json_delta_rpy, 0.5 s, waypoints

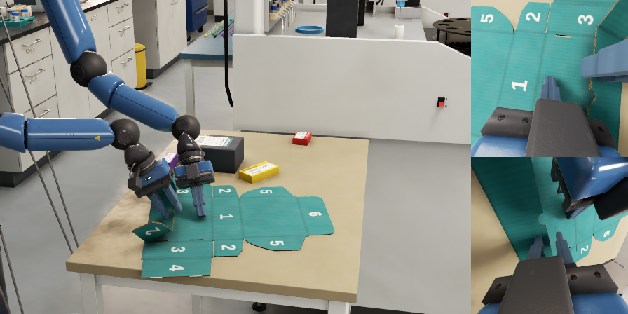R 489 -47 45, 44 12 -89, 86 23 45, 26. L 549 4 21, 30 -54 -79, -95 -26 -19, 0. Base. Camera 949 -1414 746, -20 91 -37, 98 21 -1

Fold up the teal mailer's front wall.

{"right": {"position": {"x": -16.7, "y": -5.8, "z": 16.5}, "rotation": {"roll": -1.8, "pitch": 5.9, "yaw": -0.3}, "grip": 0.35}, "left": {"position": {"x": -4.9, "y": -1.7, "z": -15.1}, "rotation": {"roll": 0.4, "pitch": 1.8, "yaw": -0.4}}, "base": {"forward": 0.0, "left": 0.1, "turn_left": 0.0}}
